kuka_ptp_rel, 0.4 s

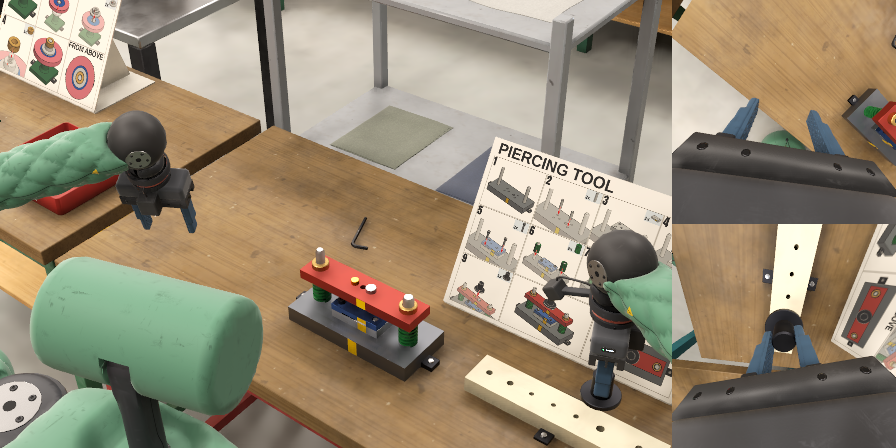R joints 90 64 -77 123 -83 101 -44, 623 -308 130, 0 0 -100, 97 24 0, 29. L joints 95 81 -75 133 -92 98 71, 569 429 182, 28 10 -96, 36 -93 0, 68. Torso joints 545. Camera -406 -550 1149, 67 45 -59, 52 -85 -4

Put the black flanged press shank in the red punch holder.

R: PTP_REL {A1 2.81, A2 -11.83, A3 0.86, A4 -2.25, A5 2.65, A6 2.17, A7 -23.62}
R: GRIP(17.6)
L: PTP_REL {A1 0.35, A2 -0.03, A3 0.25, A4 -0.04, A5 0.39, A6 0.37, A7 -0.01}
SET_torso({t1 -4.1})
